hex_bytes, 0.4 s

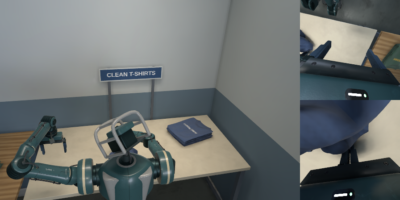R -216 1232 1460, -1 100 6, -99 0 -14, 5. L -532 919 1075, 0 100 0, -98 0 -19, 110. Base. Camera 2045, 2 46 89, 100 -3 0

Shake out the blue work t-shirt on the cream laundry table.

7F08145E57EC8007E5F75800800800800800800000800800800
